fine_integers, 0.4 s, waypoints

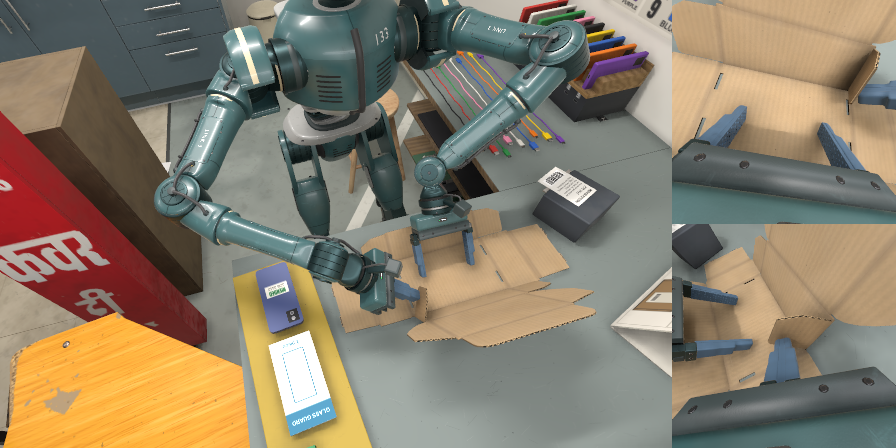R 549 -56 43, 28 70 -66, 93 -38 0, 0. L 505 51 18, 69 -8 -72, -12 -99 0, 100. Base. Camera 801 -260 724, -57 15 -81, 34 94 -7
54931,-5642,4337,-20749,-13948,-9435,0,50473,5118,1814,28673,-1695,11600,9959,0,0,0

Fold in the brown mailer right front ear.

48349,-8685,7078,-22485,-13203,-8981,371,51150,6936,2881,29744,-1420,9126,8607,-2,-5,0
